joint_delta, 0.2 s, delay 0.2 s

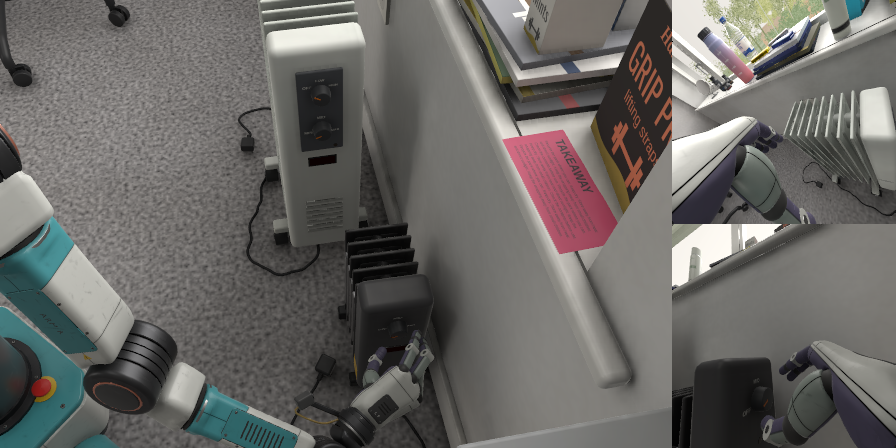R joints 23 19 64 46 121 -69 -79, 445 -582 330, 88 30 -37, 47 -62 63, 59, tips 15 10 122, 23 85 123, 6 85 123, -9 32 78, -19 32 70. L joints 112 13 -57 104 53 -115 70, 624 -34 787, 0 0 -100, -100 0 0, 93, tips 15 10 122, 21 -103 119, 4 -105 123, -13 -106 119, -28 -102 98. Torso joints 27. Camera 44 -744 1275, 47 34 -82, 58 -82 -1

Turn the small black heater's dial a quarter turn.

R521516508436510479471499t500500500i500500500m500500500r500500500l501501500 L500500500499500500500500
